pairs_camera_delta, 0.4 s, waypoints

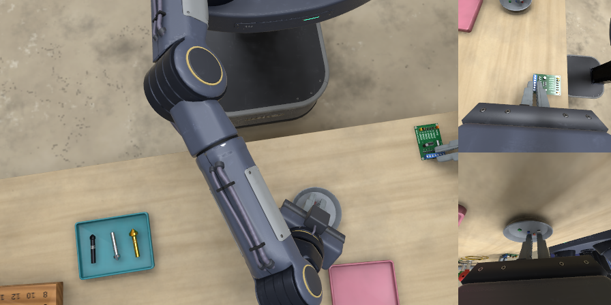R 153 91 753, 33 -40 85, -85 -52 8, 9. L 390 1 769, -56 22 80, -15 -97 17, 7. Camera 777, 1 -17 -99

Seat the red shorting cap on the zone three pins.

R: position x=+0 y=+0 z=+1 rotation rx=+0.2 ry=+0.0 rz=+0.0 grip=-9 | L: position x=+0 y=+0 z=+1 rotation rx=+0.0 ry=+0.1 rz=+0.0 grip=-7
